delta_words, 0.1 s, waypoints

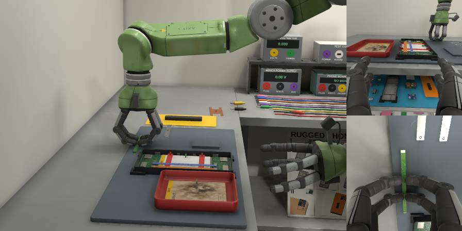R -80 370 1216, 0 100 0, 100 0 -7, 2, tips 18 -10 131, 18 9 131, -18 8 131, -18 -9 131. L 206 351 1009, -98 17 7, 7 0 100, 126, tips 18 74 147, 18 -74 147, -18 -74 146, -18 74 147. Base. Camera 379, 0 24 97, 100 -1 0

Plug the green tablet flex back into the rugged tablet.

R right 1 up 1 tipaway 0 close 2t500503498i500495497m500495497r500505497 L right 0t500500500i500501500m500500500r500499500 B500500500
